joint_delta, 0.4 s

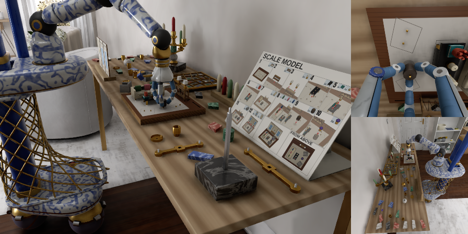R joints 30 64 -31 68 32 57 -123, 453 -446 816, 0 0 -100, 52 86 0, 26, tips 0 -20 146, 18 11 147, -20 11 146. Torso joints 537. Base. Camera 70 -1481 1231, 36 84 -40, 92 -39 0

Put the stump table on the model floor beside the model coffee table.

R502509504499502491499485t500503499i496499499m503498499 B500500500
